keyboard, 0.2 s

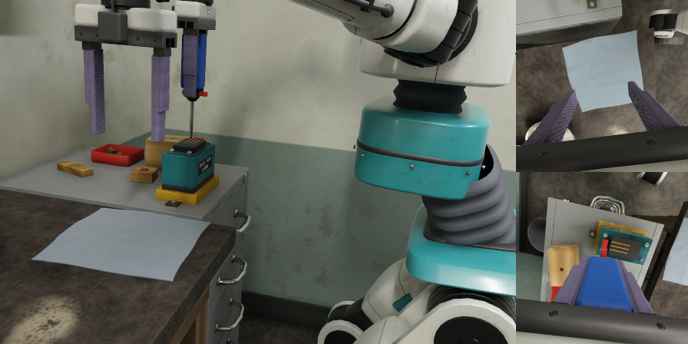R -122 126 952, -1 100 1, -16 1 -99, 42. L -178 150 658, 0 100 0, 97 0 -24, 84. Base. Camera 329, 2 29 96, 100 -7 0

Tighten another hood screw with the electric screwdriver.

R> a1 r13 q1 x10
